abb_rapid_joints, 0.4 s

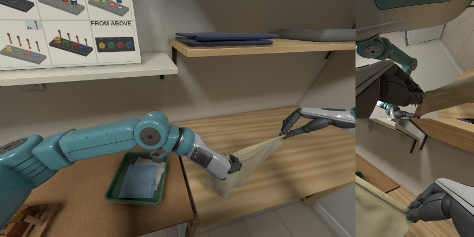R joints -7 54 57 119 98 -91 0, 356 -424 309, 11 38 -92, 94 25 22, 0, tips 15 45 125, 22 52 126, 2 46 125. L joints 86 11 -80 111 99 -37 -84, 316 -191 300, 30 -77 -56, 91 40 -7, 0, tips 13 -42 125, 21 -50 126, 3 -50 125. Torso joints 284. Base. Head -12 38. Camera 162 -18 591, 77 -16 -62, -21 -98 0
T_ROB_R: MoveAbsJ [-6.6,53.6,57.5,119.1,98.5,-90.9,-0.3], vmax, fine, tool0;
T_ROB_R: g_MoveTo 0.0;
T_ROB_R: Set_thumb [15.0,44.9,125.1];
T_ROB_R: Set_index [22.0,52.2,126.3];
T_ROB_R: Set_middle [2.4,46.4,125.0];
T_ROB_L: MoveAbsJ [85.8,10.8,-79.5,110.8,99.3,-37.4,-84.0], vmax, fine, tool0;
T_ROB_L: g_MoveTo 0.0;
T_ROB_L: Set_thumb [13.2,-42.4,125.1];
T_ROB_L: Set_index [21.4,-50.5,125.7];
T_ROB_L: Set_middle [3.4,-50.0,124.8];
Set_torso [283.7];
Set_base [0.0,0.0,0.0];
Set_head [-12.0,38.1];

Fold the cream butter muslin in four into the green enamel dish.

T_ROB_R: MoveAbsJ [-6.9,52.3,51.5,118.5,95.1,-87.2,-2.6], vmax, fine, tool0;
T_ROB_R: Set_thumb [18.6,78.2,108.9];
T_ROB_R: Set_index [18.0,28.5,114.3];
T_ROB_R: Set_middle [4.6,37.7,119.6];
T_ROB_L: MoveAbsJ [80.9,12.5,-80.1,108.8,100.0,-37.3,-90.7], vmax, fine, tool0;
T_ROB_L: Set_thumb [19.4,-75.5,109.4];
T_ROB_L: Set_index [18.7,-28.2,114.9];
T_ROB_L: Set_middle [4.8,-39.6,119.3];
Set_base [0.0,0.2,0.0];
Set_head [-12.1,38.1];
